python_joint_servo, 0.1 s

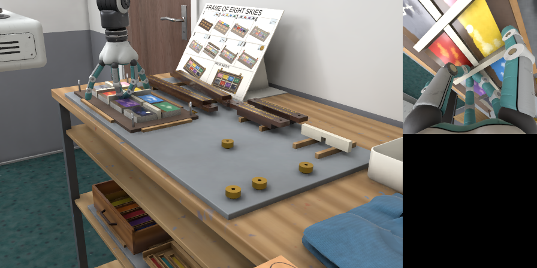R joints -32 37 120 -1 22 125, 440 239 52, 3 1 -100, -2 -100 -1, 9, tips 0 -13 147, 89 -29 145, 7 10 146, -8 10 146, -88 -29 145. Torso joints 776. Base. Camera -13 -855 369, 51 78 -36, 83 -55 0
arm.servo_j([-0.564, 0.650, 2.087, -0.019, 0.376, 2.177])
arm.gripper.move(0.009)
arm.move_thumb(0.000, -0.013, 0.147)
arm.move_index(0.089, -0.029, 0.145)
arm.move_middle(0.007, 0.010, 0.146)
arm.move_ring(-0.008, 0.010, 0.146)
arm.move_little(-0.088, -0.029, 0.145)
torso.move(0.776)
base.move(0.000, 0.000, 0.000)

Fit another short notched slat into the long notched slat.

arm.servo_j([-0.563, 0.650, 2.088, -0.019, 0.375, 2.175])
arm.gripper.move(0.010)
arm.move_thumb(0.000, -0.013, 0.146)
arm.move_ring(-0.007, 0.011, 0.146)
arm.move_little(-0.089, -0.029, 0.145)
